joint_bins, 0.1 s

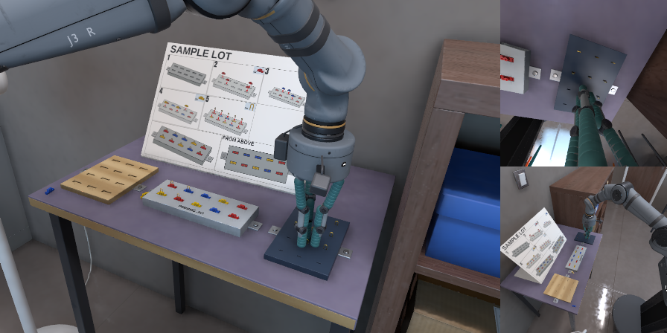R joints 27 2 65 65 -16 59 -105, 616 -304 25, 0 0 -100, 87 -50 0, 12. Torso joints 773. Base. Camera 84 -426 441, 81 36 -46, 43 -90 4

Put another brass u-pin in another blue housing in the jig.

128 128 128 128 128 128 128 0 128 128 128 128
